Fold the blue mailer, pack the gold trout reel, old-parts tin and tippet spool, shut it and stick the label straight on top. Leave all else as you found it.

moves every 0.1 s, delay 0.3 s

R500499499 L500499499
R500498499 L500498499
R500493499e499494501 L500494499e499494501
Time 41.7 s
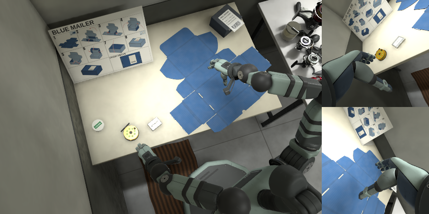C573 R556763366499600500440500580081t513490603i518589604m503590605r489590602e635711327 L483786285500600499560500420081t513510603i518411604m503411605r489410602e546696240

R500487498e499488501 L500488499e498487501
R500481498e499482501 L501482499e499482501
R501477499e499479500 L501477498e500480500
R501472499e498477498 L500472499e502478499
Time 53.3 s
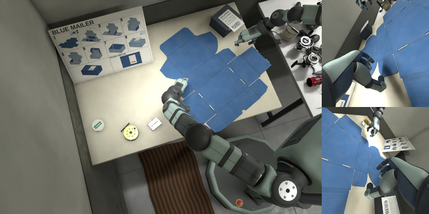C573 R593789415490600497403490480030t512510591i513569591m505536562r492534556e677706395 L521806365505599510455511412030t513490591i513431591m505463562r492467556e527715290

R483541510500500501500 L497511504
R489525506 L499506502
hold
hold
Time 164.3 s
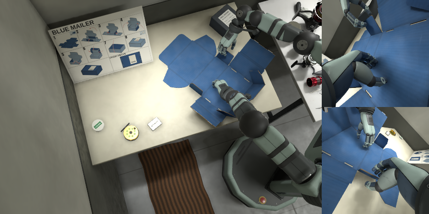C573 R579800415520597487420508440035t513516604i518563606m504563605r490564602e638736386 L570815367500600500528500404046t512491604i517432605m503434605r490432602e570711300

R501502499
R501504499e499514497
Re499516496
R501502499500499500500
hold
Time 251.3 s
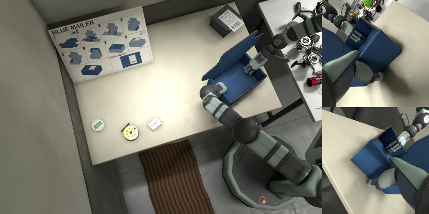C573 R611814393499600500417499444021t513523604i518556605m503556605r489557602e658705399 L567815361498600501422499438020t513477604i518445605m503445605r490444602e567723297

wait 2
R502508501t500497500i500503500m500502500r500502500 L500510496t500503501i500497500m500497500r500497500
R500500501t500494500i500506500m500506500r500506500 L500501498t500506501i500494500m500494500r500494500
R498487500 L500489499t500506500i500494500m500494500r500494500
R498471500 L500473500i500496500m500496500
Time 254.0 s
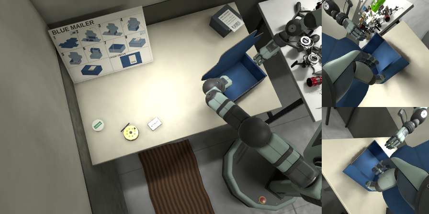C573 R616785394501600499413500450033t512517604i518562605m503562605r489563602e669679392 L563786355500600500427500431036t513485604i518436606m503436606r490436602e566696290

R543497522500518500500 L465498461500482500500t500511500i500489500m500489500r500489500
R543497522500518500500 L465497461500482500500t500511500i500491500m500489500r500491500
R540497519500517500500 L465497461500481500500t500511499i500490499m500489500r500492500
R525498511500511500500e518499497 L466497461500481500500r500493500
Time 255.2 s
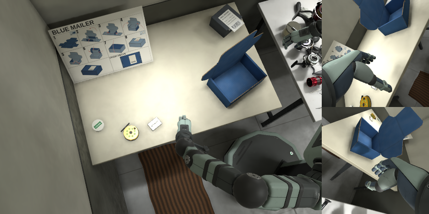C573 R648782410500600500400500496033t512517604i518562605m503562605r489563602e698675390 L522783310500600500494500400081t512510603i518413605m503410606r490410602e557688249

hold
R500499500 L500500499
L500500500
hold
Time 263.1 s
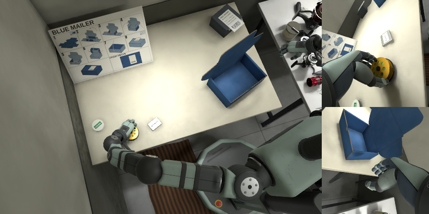C573 R641782396500600500405500532033t512517604i518562605m503562605r489563602e681675359 L460809315499600500457500410061t513497604i518423605m504423605r490429602e488714265

L517461504
L529474507
L540485509
L547492511
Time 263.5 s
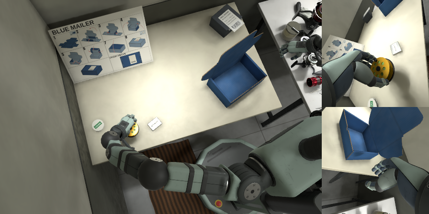C573 R641782396500600500405500532033t512517604i518562605m503562605r489563602e681674359 L463790315499600500457500409061t513497604i518423605m504423605r490429602e491697261

L551496512500500499500
L553498513
L554499513
L553499512
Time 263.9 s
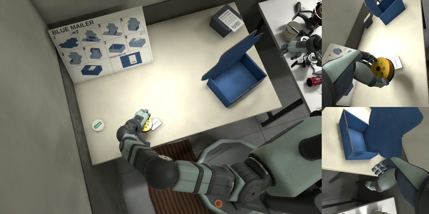C573 R641782396500600500405500532033t512517604i518562605m503562605r489563602e681674360 L480784320499600500457499410061t513497604i518423605m504423605r490429602e496685261

L553499512e509491512
L552498513500499500500
L551498514
L550499517
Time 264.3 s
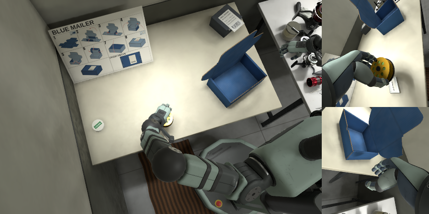C573 R641782396500600500405500532033t512517604i518562605m503562605r489563602e681674360 L503784325500600499458499409061t513497604i518423605m504423605r490429602e501678266

L548499521
L546499526
L544499529
L543499531
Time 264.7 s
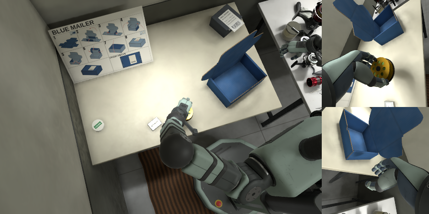C573 R641782396500600500405500532033t512517604i518562605m503562605r489563602e681674359 L525784332500600499458499409061t513497604i518423605m504423605r490429602e506675274

L542499533
L541499533
L541498533
L541499533
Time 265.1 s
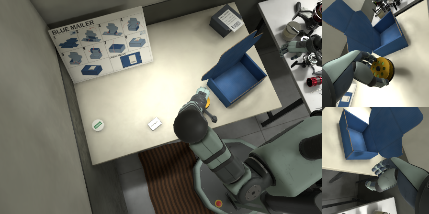C573 R642783397500600500405500532033t512517604i518562605m503562605r489563602e681675359 L544784345500600499458499409061t513497604i518423605m504423605r490429602e516674290

L541499533
L540499533
L538501531
L529510523
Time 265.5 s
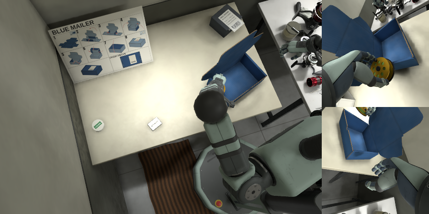C573 R642783397500600500405500532033t512517604i518562605m503562605r489563602e681674359 L562784360500600499458499409061t513497604i518423605m504423605r490429602e530675304

L519518514
L508513506
L502504501
hold
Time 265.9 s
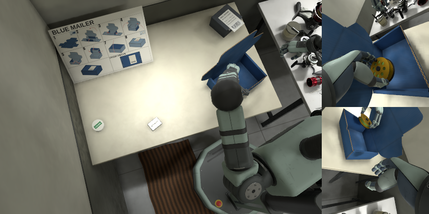C573 R642783397500600500405500532033t512517604i518562605m503562605r489563602e681674359 L577787372500600499458499409061t513497604i518423605m504423605r490429602e543680313

hold
hold
hold
L498499499
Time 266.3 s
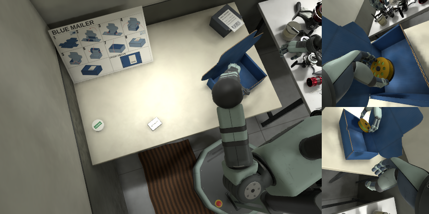C573 R642782397500600500405500531033t512517604i518562605m503562605r489563602e681674359 L578790373500600499458499409061t513497604i518423605m504423605r490429602e544684316

hold
hold
L499499498
hold
hold
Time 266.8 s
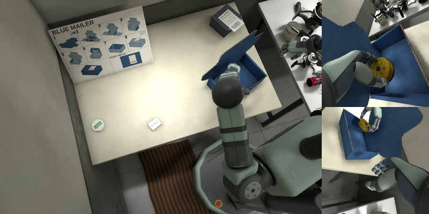C573 R642783397500600500405500532033t512517604i518562605m503562605r489563602e681674359 L578790373500600499458499409061t513497604i518423605m504423605r490429602e544684316

L499511498501499500500
L499523498501498500500e496521511
L499529499e489529512
L499530499e488532511
L498531499t500477498i498515500m499508500r501500500
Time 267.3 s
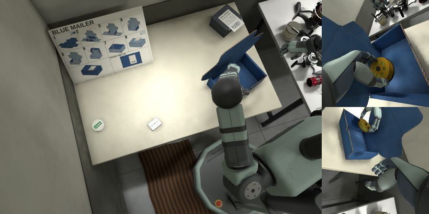C573 R642782397500600500405500532033t512517604i518562605m503562605r489563602e681674359 L577792373500600500459500409061t513497604i518423605m504423605r490429602e544685317

L499528498
L501517498r501503500
hold
hold
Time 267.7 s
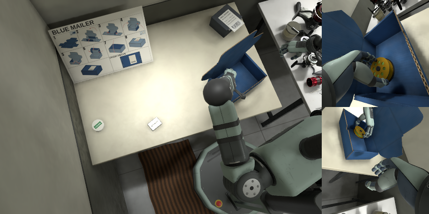C573 R641783397500600500405500532033t512517604i518562605m503562605r489563602e681674359 L577805373500600500460500408061t513497604i518423605m503423605r490429602e540697322

hold
L499499499
L499501499
L499503499
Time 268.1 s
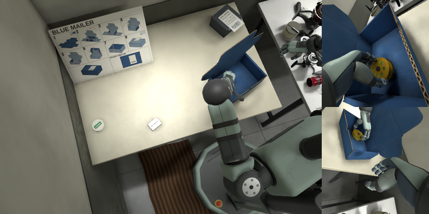C573 R642782397500600500405500532033t512517604i518562605m503562605r489563602e681674359 L577810373500600500460500408061t513497604i517423605m502423605r490429602e540701323

L500504499
L500504499
L500504498e497507501
L500504498e494508500
L500504499e494509500
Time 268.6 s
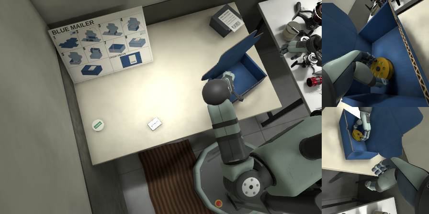C573 R642783397500600500405500532033t512517604i518562605m503562605r489563602e681674359 L577811373500600500460500408061t513497604i517423605m502423605r490429602e540702323

L500499498e502501501
L499498498
hold
hold
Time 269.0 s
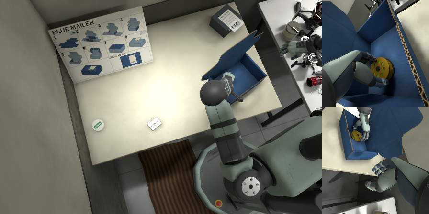C573 R642782396500600500405500532033t512517604i518562605m503562605r489563602e681674359 L577813373500600500460500408061t513497604i517423605m502424605r490429602e538705323

hold
Lt499476498i500514500m501507499r500502500
L500500499t499481499i500511500m501506499
Lt500493500i500504500m500502500r500501500
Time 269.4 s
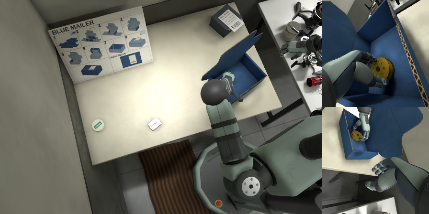C573 R642783397500600500405500532033t512517604i518562605m503562605r489563602e681674359 L577812373500600500460500408061t513497604i517423605m502424605r490429602e539704323

L500499499t501500500i499500500m499500500r501500500
Lt501500500i499499500m500499500r500499500
Lt501500500m500499500
Lt500500501i500499500m500499500r500498500
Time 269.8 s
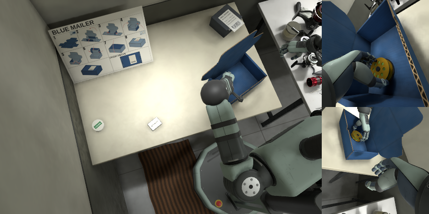C573 R642782397500600500405500531033t512517604i518562605m503562605r489563602e681674359 L577812373500600500460500408063t512498604i518423605m503423605r490429602e539704323

Lt500502500i500497500m500497500r500497500
Lt500507500i500493500m500494500r500492500
Lt500509499i500492499m501491500r500486500
Li501494499r500487500
Li501498500
hold
